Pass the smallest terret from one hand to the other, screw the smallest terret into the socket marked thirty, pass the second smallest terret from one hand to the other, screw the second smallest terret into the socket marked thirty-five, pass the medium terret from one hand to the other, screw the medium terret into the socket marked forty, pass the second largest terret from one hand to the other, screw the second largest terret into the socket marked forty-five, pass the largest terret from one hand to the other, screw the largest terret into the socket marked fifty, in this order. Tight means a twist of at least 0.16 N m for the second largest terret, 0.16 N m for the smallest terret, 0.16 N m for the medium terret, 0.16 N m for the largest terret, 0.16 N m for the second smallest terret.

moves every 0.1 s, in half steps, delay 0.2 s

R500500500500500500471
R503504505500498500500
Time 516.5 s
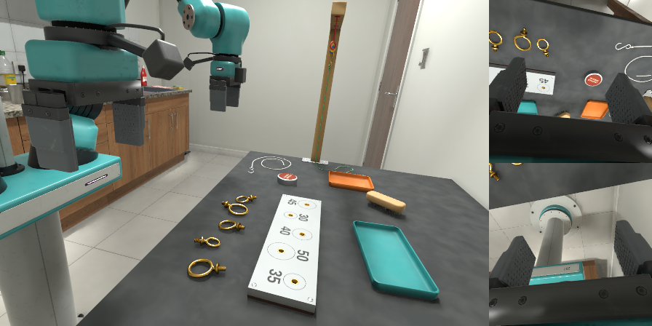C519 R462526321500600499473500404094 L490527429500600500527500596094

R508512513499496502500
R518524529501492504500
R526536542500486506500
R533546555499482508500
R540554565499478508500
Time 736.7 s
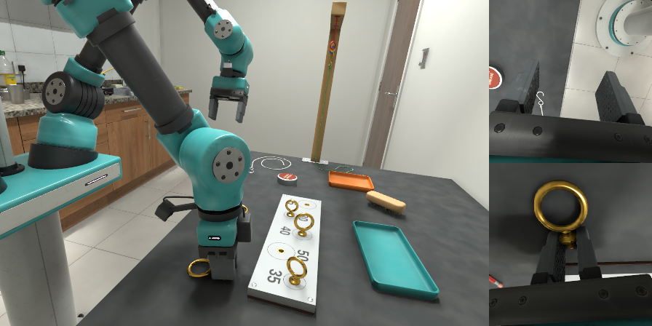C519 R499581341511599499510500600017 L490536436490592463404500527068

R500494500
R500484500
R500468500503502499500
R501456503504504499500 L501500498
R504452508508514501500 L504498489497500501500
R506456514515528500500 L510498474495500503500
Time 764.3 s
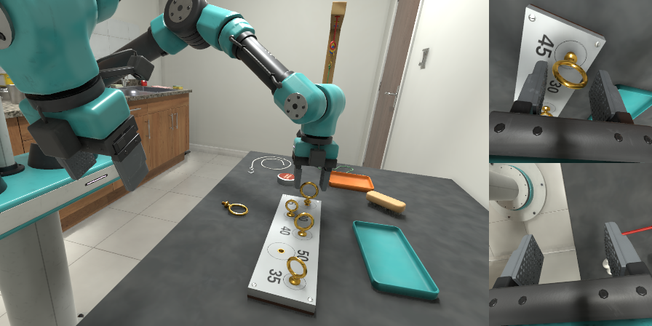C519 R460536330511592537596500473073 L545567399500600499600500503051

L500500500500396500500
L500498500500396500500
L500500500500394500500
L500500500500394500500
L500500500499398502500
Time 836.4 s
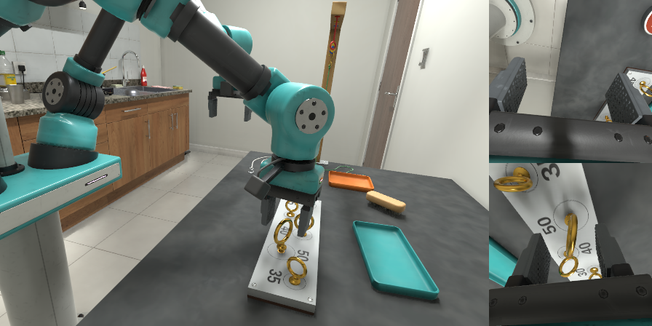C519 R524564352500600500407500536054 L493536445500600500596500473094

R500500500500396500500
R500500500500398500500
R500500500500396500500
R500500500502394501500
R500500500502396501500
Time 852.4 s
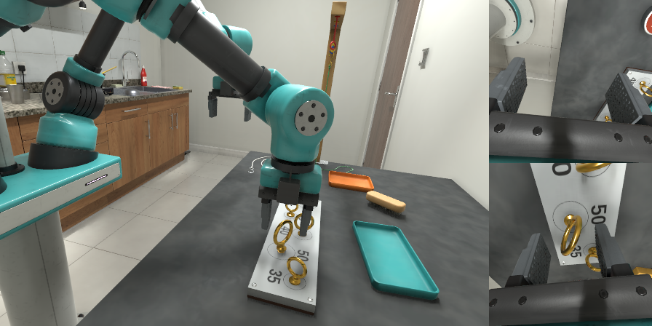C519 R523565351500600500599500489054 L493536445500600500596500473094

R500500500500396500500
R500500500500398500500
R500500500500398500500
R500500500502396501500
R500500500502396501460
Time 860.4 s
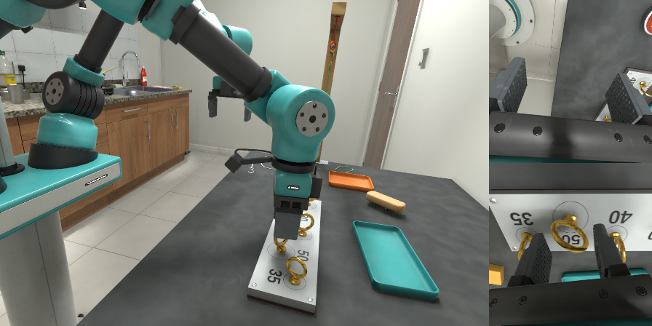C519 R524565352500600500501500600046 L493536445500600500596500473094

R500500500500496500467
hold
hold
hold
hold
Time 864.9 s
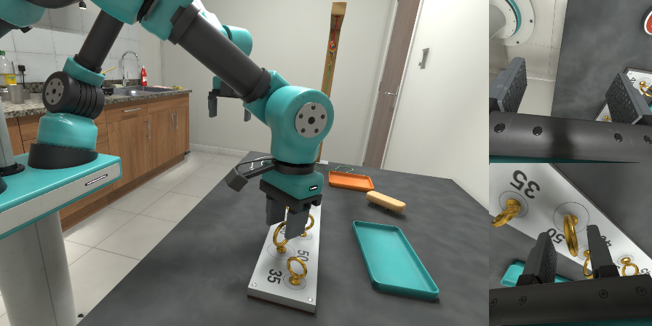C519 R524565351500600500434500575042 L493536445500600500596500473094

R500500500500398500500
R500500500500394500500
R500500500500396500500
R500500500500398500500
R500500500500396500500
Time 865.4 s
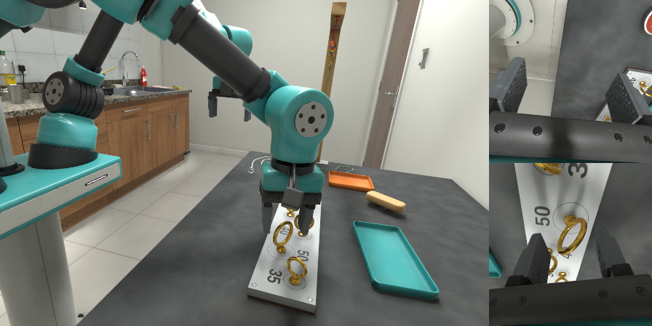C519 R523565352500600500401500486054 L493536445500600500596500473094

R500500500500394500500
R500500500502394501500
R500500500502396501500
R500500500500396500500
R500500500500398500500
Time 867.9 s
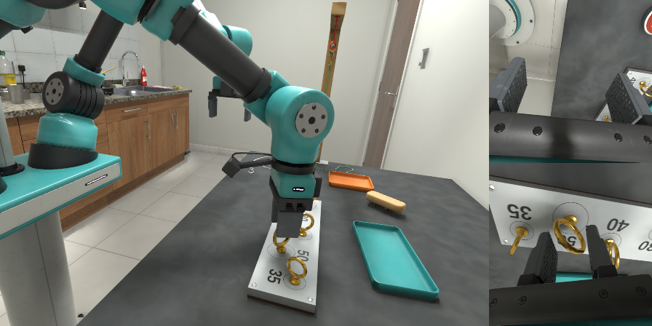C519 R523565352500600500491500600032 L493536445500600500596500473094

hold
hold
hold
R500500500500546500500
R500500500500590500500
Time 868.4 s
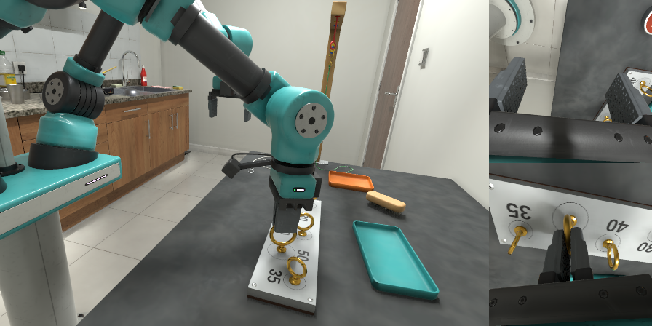C519 R524565352500600500490500599006 L493536445500600500596500473094

R500500500500602500500
R500500500500604500500
R500500500500604500500
R500500500499604502500
R500500500499606502500
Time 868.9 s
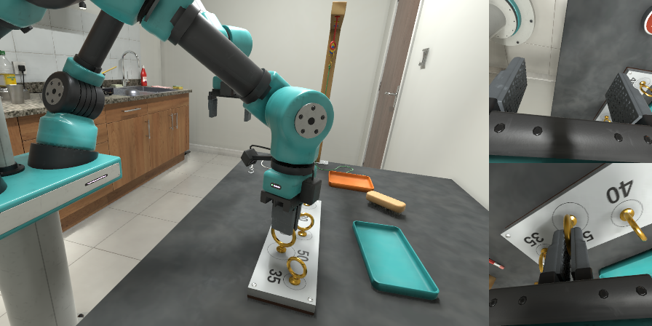C519 R523565352500600500566500575006 L493536445500600500596500473094

R500500500500604500500
R500500500500604500500
R500500500499604502500
R500500500499604502500
R500500500499604502500
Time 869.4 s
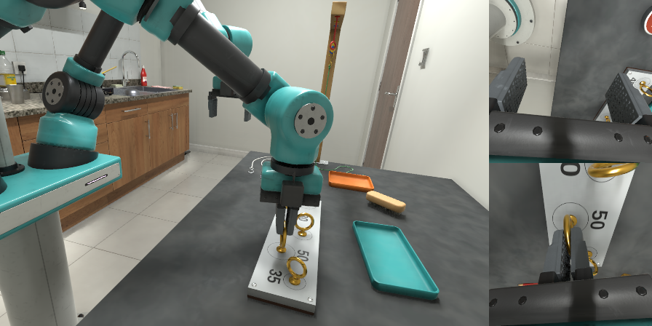C519 R523565352500600500599500484006 L493536445500600500596500473094

R500500500499604502500
R500500500499604502500
R502500501499604502500
R502500501499604502500
R503500499499606502500
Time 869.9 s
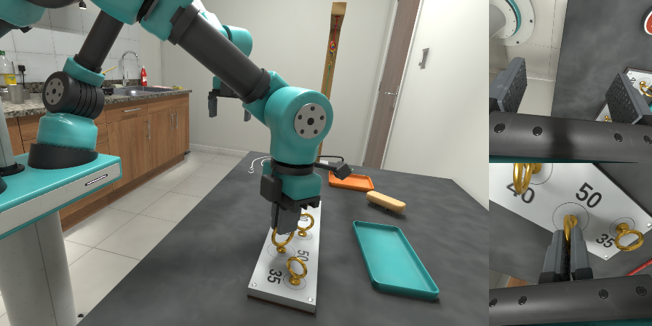C519 R523566352500600500541500409006 L493536445500600500596500473094

R501498498499604502500
R501498498499604502500
R503498499499606502500
R503498499499606502500
R501498498499604502500
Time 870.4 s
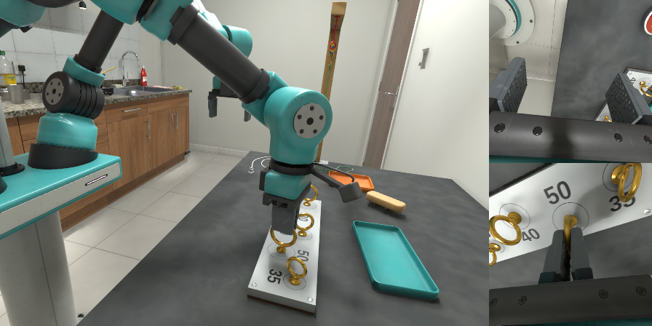C519 R523566352501600500445500416006 L493536445500600500596500473094

R501498498500606500500
R501498498500606500500
R501498498500606500500
R501498498500602500500
R501498498500604500500
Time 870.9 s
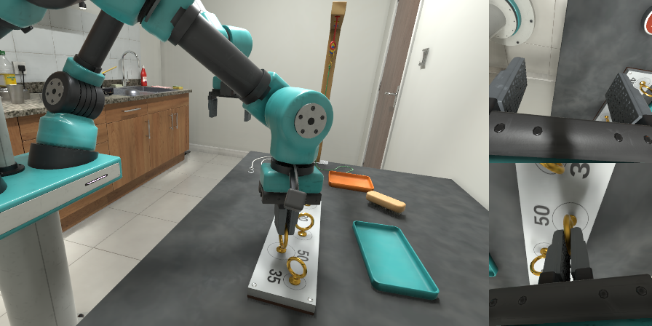C519 R523566352500600499400500501006 L493536445500600500596500473094

R501498498500606500500
R501498498500604500522
R501498498500578500500
R501498498500542500500
R500500500500514500500
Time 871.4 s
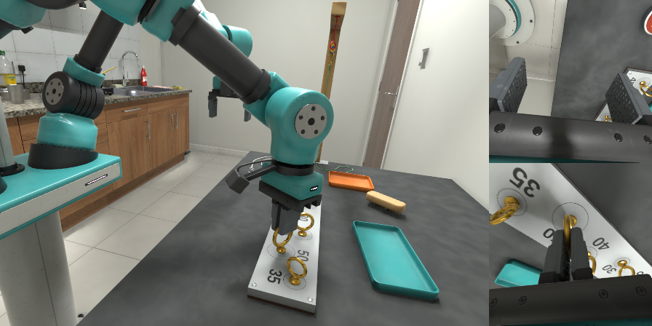C519 R524566352500600500444500583011 L493536445500600500596500473094

hold
hold
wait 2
R500500500500456500526
R500500500500412500500
R500500500500396500500
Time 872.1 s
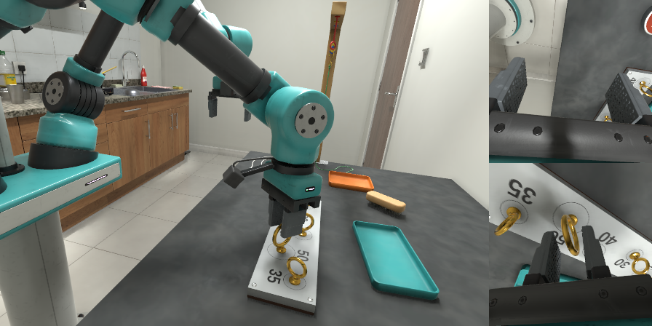C519 R524565351500600500450500586028 L493536445500600500596500473094

R500500500500396500500
R500500500500396500500
R500500500500396500500
R500500500502394501500
R500500500502396501500
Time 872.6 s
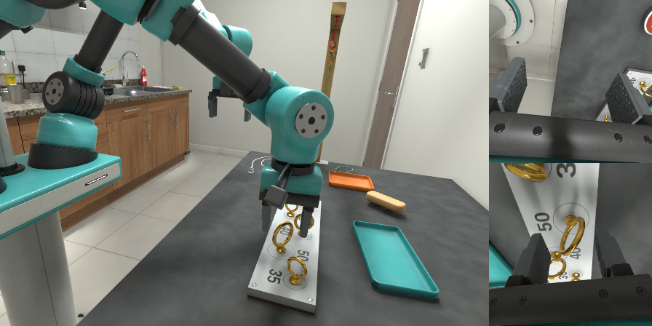C519 R524565351500600499400500506054 L493536445500600500596500473094

R500500500500398500500
R500500500500396500500
R500500500500394500500
R500500500500396500500
R500500500500398500500
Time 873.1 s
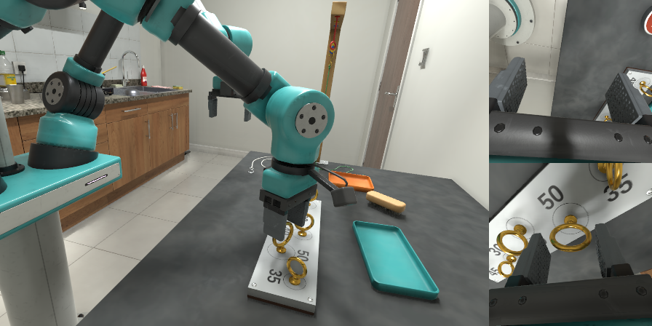C519 R524565351500600500441500419054 L493536445500600500596500473094

R500500500500398500500
R500500500500396500500
R500500500502394501500
R500500500502396501500
R500500500500398500500
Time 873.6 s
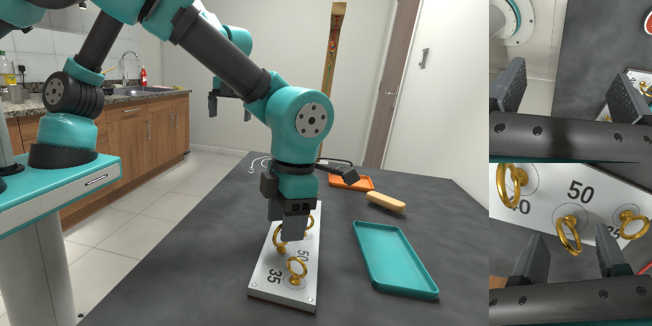C519 R524565352500600499536499407054 L493536445500600500596500473094

R500500500501396498500
R500500500501396498500
R500500500500396500500
R500500500500398500500
R500500500500394500500
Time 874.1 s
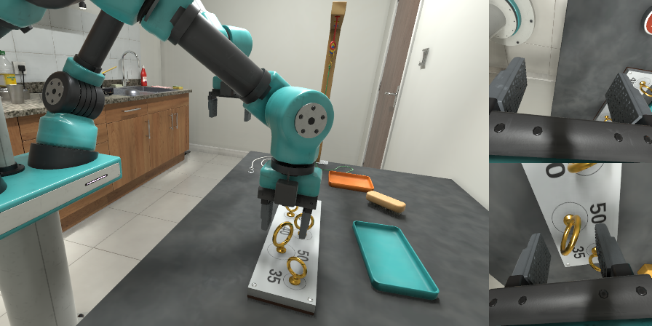C519 R524565351500600500598500479054 L493536445500600500596500473094

R500500500500396500500
R500500500500396500500
R500500500500394500500
R500500500500396500500
R500500500502398501500
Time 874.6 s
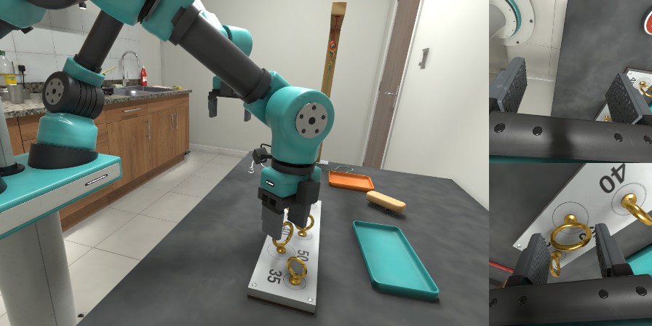C519 R524565351500600499570500571054 L493536445500600500596500473094

R500500500502396501460
R500502500501420498460
R500502500501458498460
R500502500500488500460
hold
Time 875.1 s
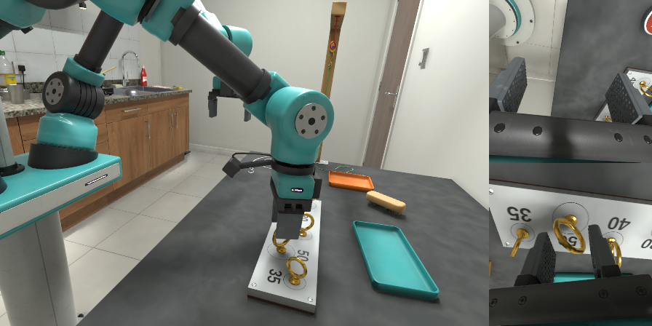C519 R524566352500600500493500600036 L493536445500600500596500473094

hold
R498500499500500500500
hold
hold
R500500500500526500500
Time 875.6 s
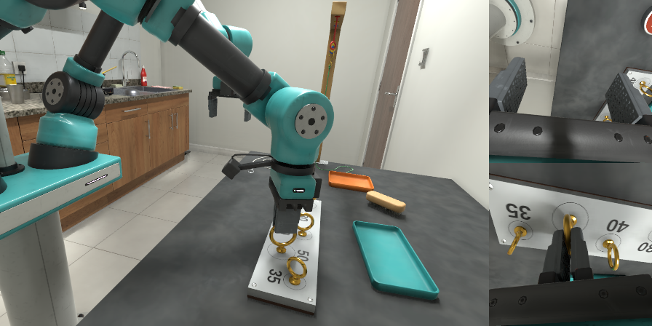C519 R524566352500600500490500600006 L493536445500600500596500473094

R500500500500568500500
R498500499500592500500
R498500499500600500500
R500500500499598502500
R500500500499598502500
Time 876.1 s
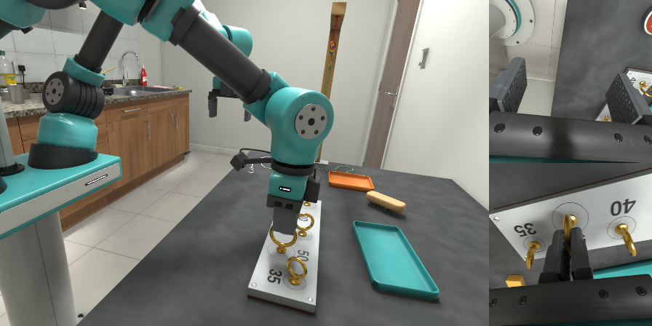C519 R524566352500600500541500591006 L493536445500600500596500473094

R500500500500598500500
R500500500500600500500
R500500500500600500500
R500500500500600500500
R500500500499598502500
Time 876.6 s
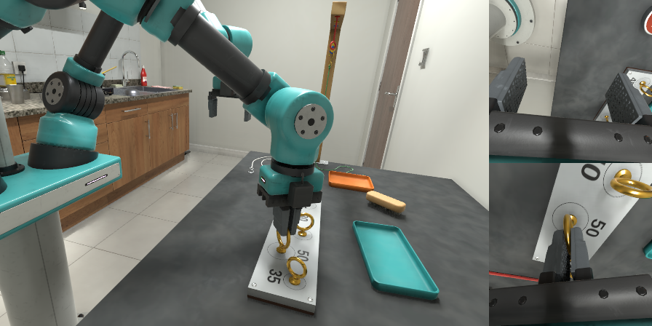C519 R523566351500600500598500520006 L493536445500600500596500473094

R500500500499598502500
R502500501500598500500
R502500501500598500500
R502500501500600500500
R502500501499600502500
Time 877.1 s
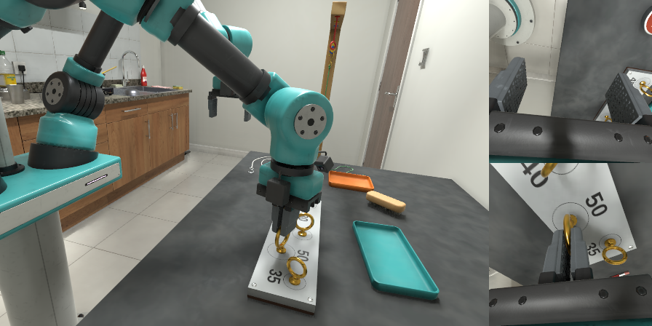C519 R523566351500600500574500432006 L493536445500600500596500473094

R502500501499588502500
R503500499499576502500
R503500499499560502500
R503498499499548502500
R503498499499536502500
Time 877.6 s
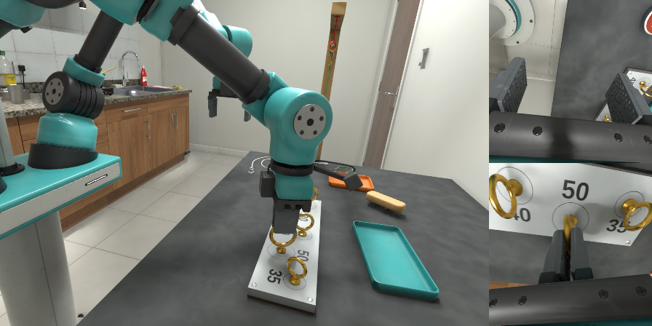C519 R523566352500600500501500400006 L493536445500600500596500473094

R503498499499524502500
R503498499499516502500
hold
hold
R503498499500504500516
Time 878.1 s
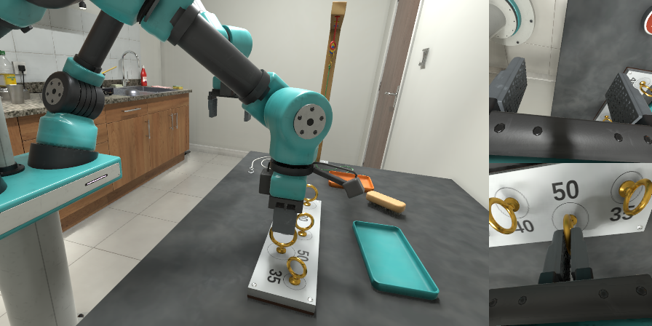C519 R523566352500600500478500402006 L493536445500600500596500473094

hold
hold
hold
hold
hold
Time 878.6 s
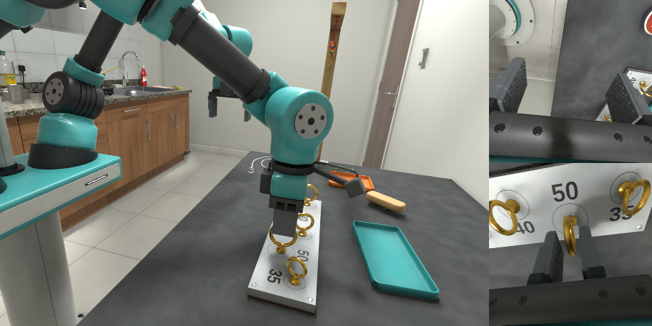C519 R524566351500600500476500403022 L493536445500600500596500473094

R500494500
R500484500
R496470499
R490460499
R476452497
R461450492500500500540
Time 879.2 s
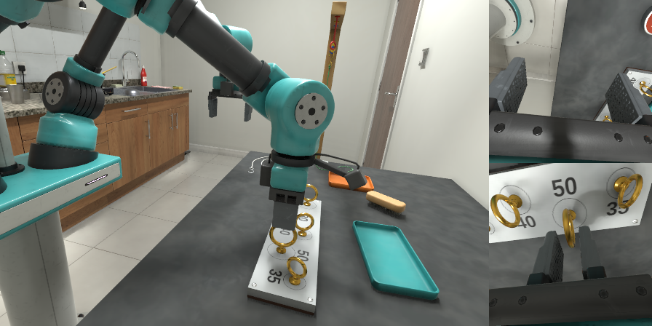C519 R523561351501600500476500403022 L493536445500600500596500473094

R442450486500500500540
R428454483499500502540
R419454483499500502540
R418458482502500501540
R424462482502500501540
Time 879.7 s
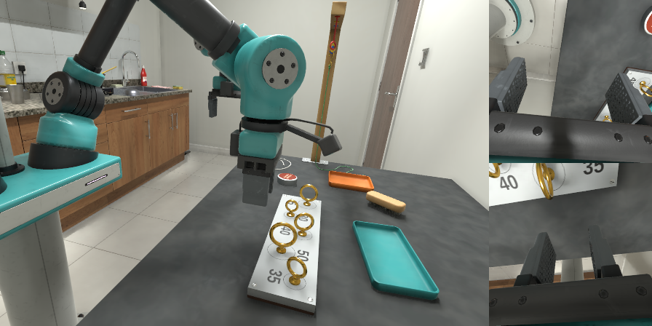C519 R508548348500600499476499403046 L493536445500600500596500473094

R435468486500500500535
R454476492
R473484493499500502500
R489494496
hold
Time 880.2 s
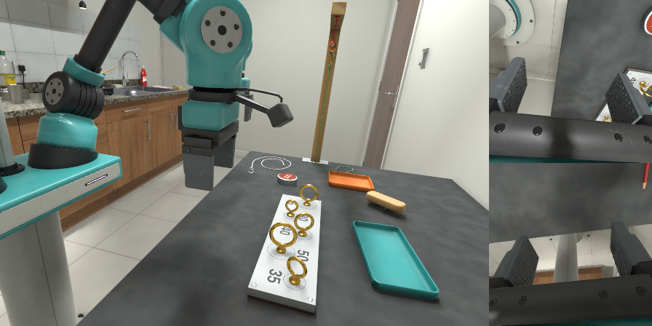C519 R491539344501600500476500403091 L493536445500600500596500473094

R498500499
hold
R500500500
hold
hold
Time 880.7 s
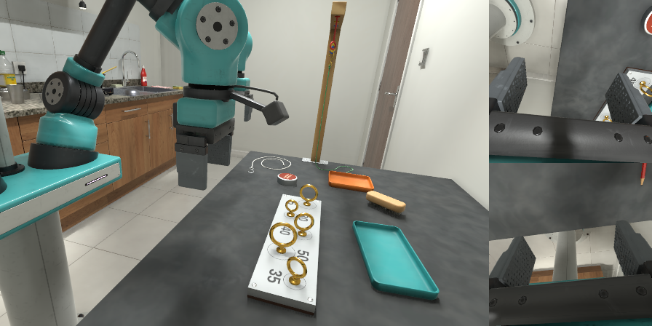C519 R490539344500600500476500403094 L493536445500600500596500473094

hold
hold
hold
hold
hold
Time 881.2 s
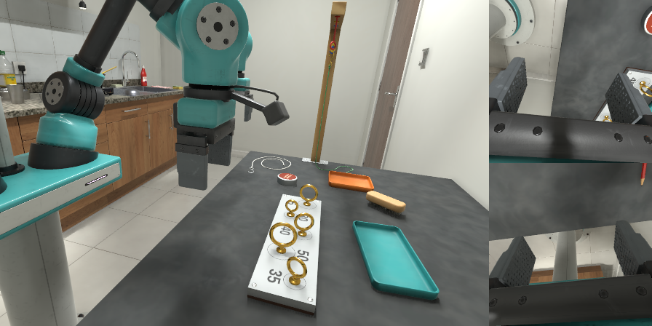C519 R490539344500600500476500403094 L493536445500600500596500473094

done
